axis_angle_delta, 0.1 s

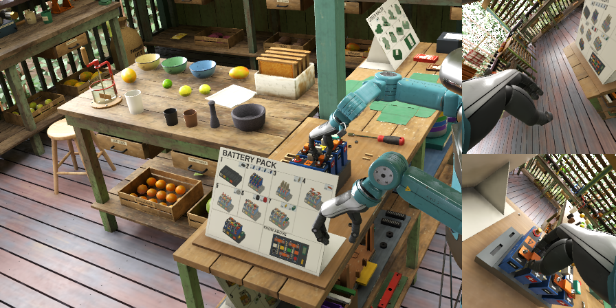R 544 -161 1043, 0 1 -100, 94 -34 -1, 16, tips 16 30 124, 21 61 126, 4 62 126. L 449 431 1195, 0 0 -100, -100 -1 0, 43, tips 15 -18 125, 21 -76 126, 5 -76 126. Base. Camera 372 1424 2036, 25 -82 -51, -97 -22 -12

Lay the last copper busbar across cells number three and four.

right position: 0.0 0.0 0.0; gripper: 1.8; thumb: 0.0 -0.1 0.0; index: 0.0 0.1 0.0; middle: 0.0 0.1 0.0
left gripper: 4.3; thumb: 0.0 0.0 0.0; index: 0.0 0.0 0.0
base: 0.0 0.0 0.0
